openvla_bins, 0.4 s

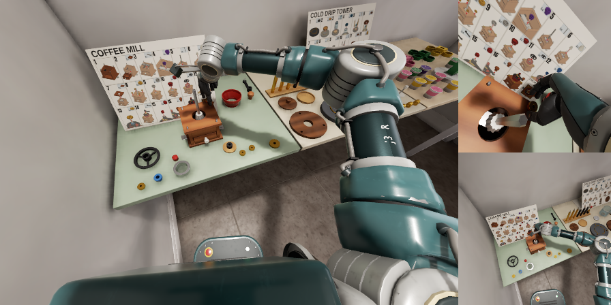R -89 -218 610, 0 55 84, -32 -79 52, 34, tips 11 19 125, 24 69 125, 6 69 125, -10 40 66, -21 39 59. Base. Camera 514, 0 -54 -84

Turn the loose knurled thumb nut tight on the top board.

153 133 125 128 128 128 75 128 128 128 128 128 128 128 128 128 128 128 128 128 128 128 128 128 129
